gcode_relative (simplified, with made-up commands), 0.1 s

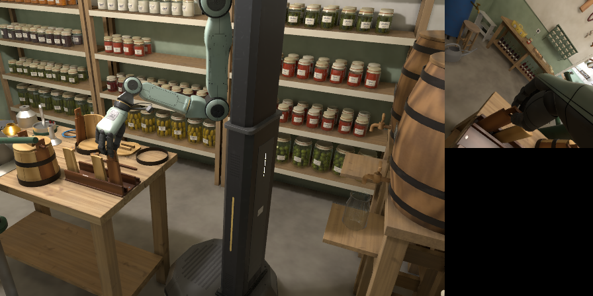R 306 349 198, 16 9 -98, -20 98 5, 8, tips 20 42 149, 31 68 150, 9 70 150, -13 48 79. Base. Camera -713 1124 837, 49 -75 -45, -83 -56 3

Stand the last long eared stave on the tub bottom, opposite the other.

G91 G1 X0.0 Y0.0 Z0.0 A0.0 B0.0 C0.0 S0.0
M100 (thumb) 0.0 -3.3 -0.9
M100 (index) -0.9 3.6 0.2
M100 (middle) 0.0 -1.5 0.0
